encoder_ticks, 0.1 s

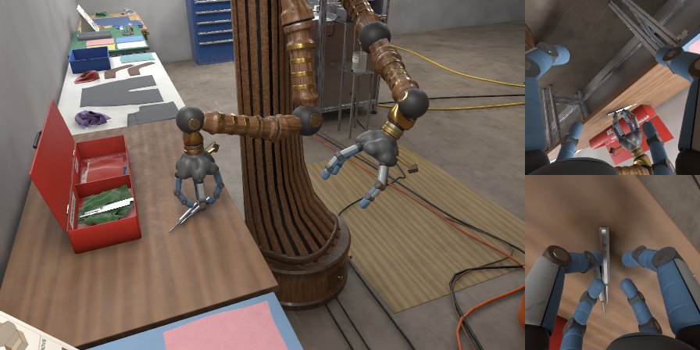R joints 26 19 94 111 -19 -108 -81, -40 -678 890, 0 0 -100, 70 -72 0, 45, tips 0 -32 179, 32 0 179, 0 32 179, -32 0 179. L joints -49 60 -34 27 65 -75 -170, 406 -547 990, -44 -39 -81, 69 -72 -2, 160, tips 0 89 179, 90 0 179, 0 -90 179, -90 0 179. Torso joints 530. Base. Camera 643 -1505 1599, -41 76 -51, 89 46 -3
2343,2259,3118,3307,1828,821,1131,45,0,-32,179,32,0,179,0,32,179,-32,0,179,1492,2727,1663,2351,2787,1199,119,160,0,89,179,90,0,179,0,-90,179,-90,0,179,530,0,0,2048

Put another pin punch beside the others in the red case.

2350,2258,3113,3298,1830,823,1131,44,0,-32,179,31,0,179,0,32,179,-32,0,179,1492,2727,1663,2351,2788,1199,119,159,0,90,179,90,0,178,0,-89,178,-90,0,178,530,0,0,2048
